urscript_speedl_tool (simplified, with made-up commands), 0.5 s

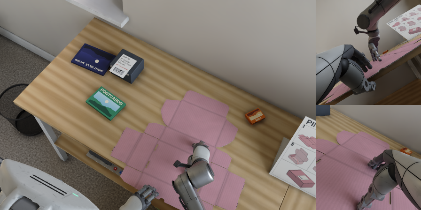R 170 1304 496, -21 97 13, 43 -2 90, 102, tips 9 -8 134, 25 111 135, 7 109 134, -11 112 131. L 12 1311 332, 51 69 51, -42 72 -55, 36, tips 14 -25 134, 25 -77 135, 7 -76 135, -11 -77 132. Base. Camera 1323, 2 87 50, 100 -3 0

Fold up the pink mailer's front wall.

right: speedl(in_tool([-0.001, 0.002, 0.004, 0.00, 0.00, 0.00]), a=5)
right: rq_move(1)
right: set_thumb([0.000, 0.000, 0.000])
right: set_index([0.000, 0.000, 0.000])
right: set_middle([-0.002, 0.004, 0.001])
right: set_ring([0.000, 0.000, 0.000])
left: speedl(in_tool([-0.020, -0.060, 0.038, -0.09, 0.10, -0.05]), a=5)
left: rq_move(166)
left: set_thumb([0.000, 0.000, 0.000])
left: set_index([0.000, 0.000, 0.000])
left: set_middle([0.000, 0.000, 0.000])
left: set_ring([0.000, 0.000, 0.000])
set_base([0.000, 0.000, 0.000])
